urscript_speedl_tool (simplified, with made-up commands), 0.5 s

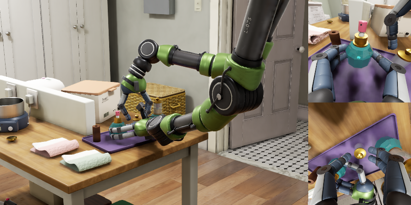R -71 471 1598, 5 100 1, 95 -6 29, 40, tips 0 -29 146, 12 28 147, -12 28 146. L -125 499 1519, -82 25 51, 53 0 85, 55, tips 0 35 145, 12 -36 147, -12 -37 146. Base. Camera 532, 0 26 97, 100 1 0

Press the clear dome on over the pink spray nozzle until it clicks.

right: speedl(in_tool([-0.001, -0.001, 0.016, 0.00, 0.00, 0.00]), a=5)
right: rq_move(185)
right: set_thumb([0.000, 0.001, 0.002])
right: set_index([0.000, -0.002, 0.003])
right: set_middle([0.000, -0.003, 0.002])
left: speedl(in_tool([0.000, 0.000, 0.000, 0.00, 0.00, 0.00]), a=5)
left: rq_move(175)
left: set_thumb([0.000, 0.000, 0.000])
left: set_index([0.000, 0.000, 0.000])
left: set_middle([0.000, 0.000, 0.000])
set_base([0.000, 0.000, 0.000])
